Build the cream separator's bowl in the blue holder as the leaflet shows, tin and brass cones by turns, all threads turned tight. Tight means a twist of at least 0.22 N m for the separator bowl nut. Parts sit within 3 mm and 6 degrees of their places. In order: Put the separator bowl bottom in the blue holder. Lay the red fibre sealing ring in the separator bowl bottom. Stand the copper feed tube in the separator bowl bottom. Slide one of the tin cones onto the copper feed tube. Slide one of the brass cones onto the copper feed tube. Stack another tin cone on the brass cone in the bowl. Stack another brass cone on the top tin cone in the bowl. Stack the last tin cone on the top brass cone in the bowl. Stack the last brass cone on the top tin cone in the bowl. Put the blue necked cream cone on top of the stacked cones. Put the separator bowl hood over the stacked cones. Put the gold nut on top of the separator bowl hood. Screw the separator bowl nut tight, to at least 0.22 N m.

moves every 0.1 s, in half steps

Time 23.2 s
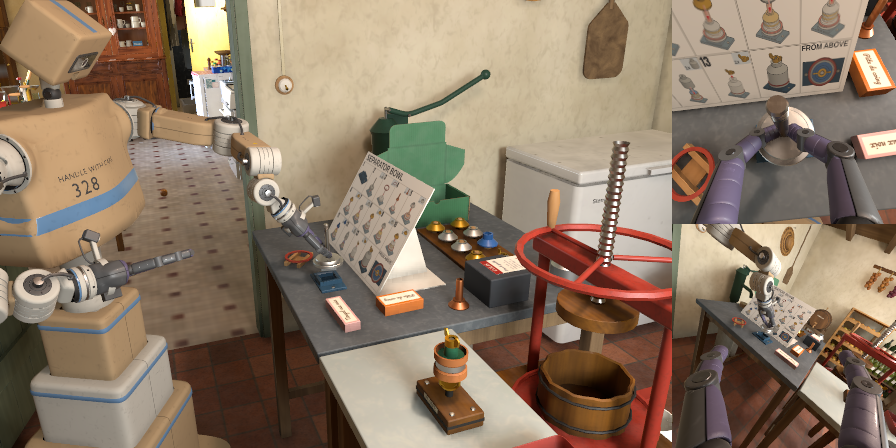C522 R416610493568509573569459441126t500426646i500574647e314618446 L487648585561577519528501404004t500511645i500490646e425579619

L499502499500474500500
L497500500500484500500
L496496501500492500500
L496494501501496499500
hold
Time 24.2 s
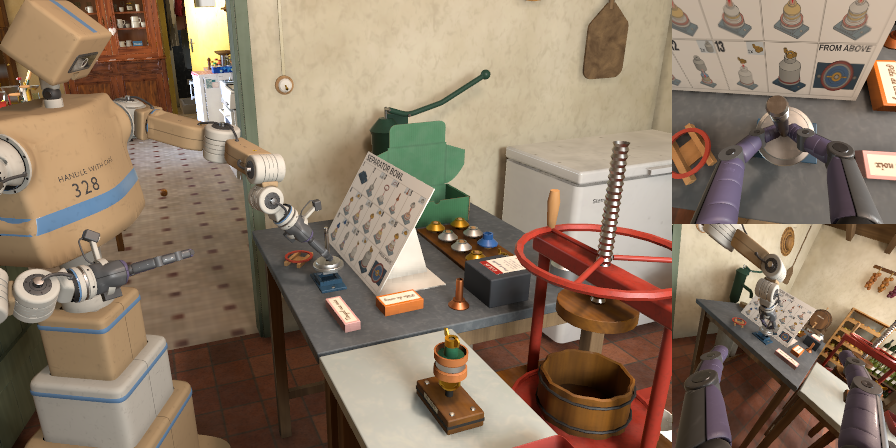C522 R416610493568509573569459441126t500426646i500574647e314618446 L487651584557577530545501411004t500511645i500490646e421580607

L496510501500490500500
L494512503
L494514503
L496512504
L497512503t500478488i500533479
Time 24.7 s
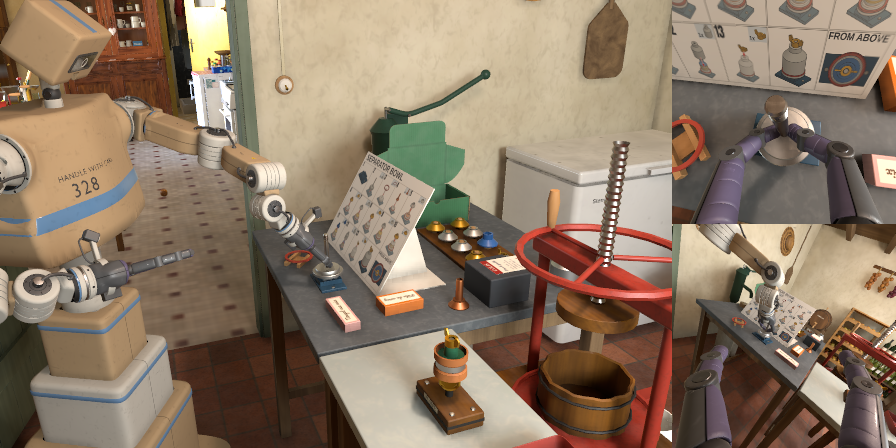C522 R416610493568509573569459441126t500426646i500574647e314618446 L487655584555577533549502413004t500511645i500490646e419582603

Lt500492497i500512495
Lt500501500i500499500
Lt500503500i500497500
Lt500505500i500496500
L497498503t500506500i500495500
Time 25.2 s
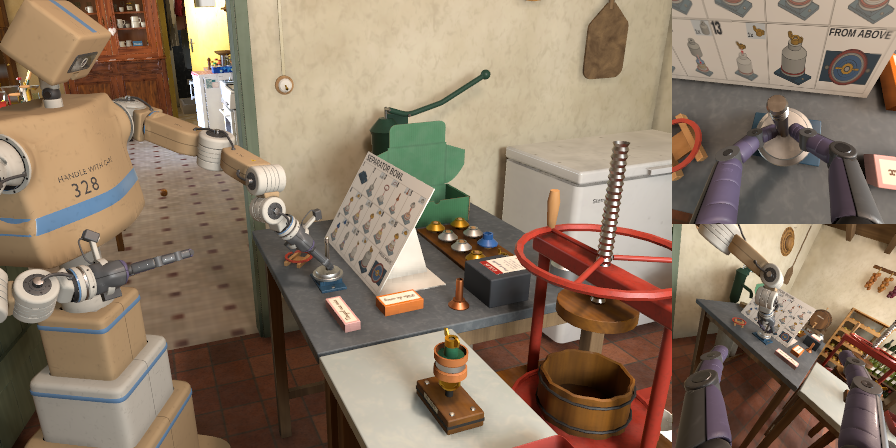C522 R416610493568509573569459441126t500426646i500574647e314618446 L487656584556576533549501413011t500514646i500486646e418583603

hold
Lt500502500
hold
L496500504
L496504504
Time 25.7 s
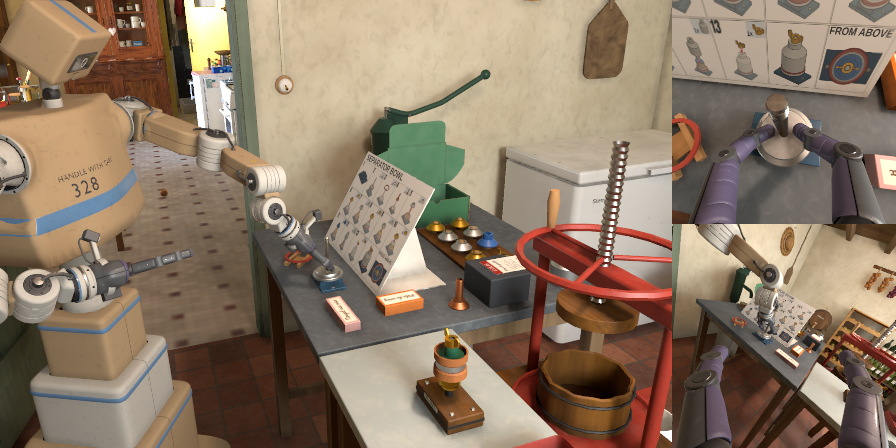C522 R416610493568509573569459441126t500426646i500574647e314618446 L487657584555577532549501413020t500518646i500482647e418583603

L497506503
L497506503
L496506504499500501500t500501501
hold
Lt500502501
hold
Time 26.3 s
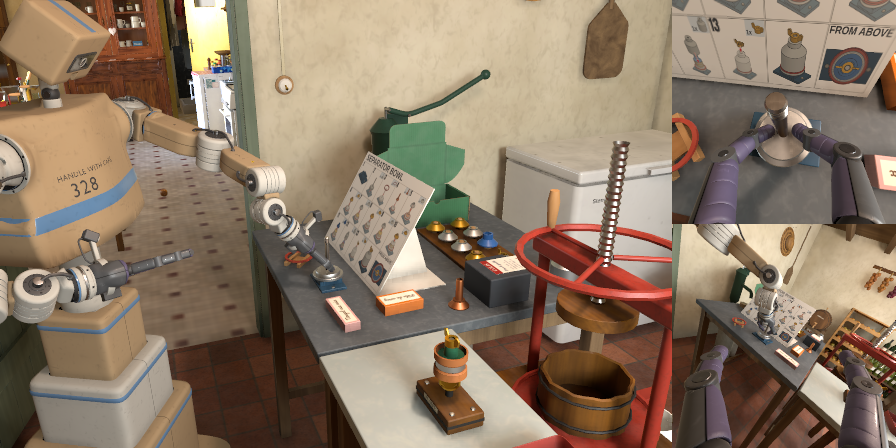C522 R416610493568509573569459441126t500426646i500574647e315618446 L487657584556577532549501413019t500517645i500482646e418584603

L494504503t500509501i500494500
L490494501t500524501i500479500
L486484497t500541499i500463499
L477470491t500546496i500465499
L468464490t500520498i500480499
